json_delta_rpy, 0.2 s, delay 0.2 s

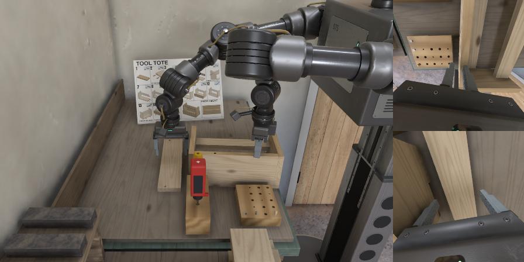R 632 -110 79, 0 0 -100, 100 -2 0, 98. L 347 39 175, 1 -1 -100, -28 -96 1, 20. Base. Camera 585 860 741, -4 -86 -51, -100 4 1

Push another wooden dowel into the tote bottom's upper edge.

{"left": {"position": {"x": 0.3, "y": 0.3, "z": 9.4}}}
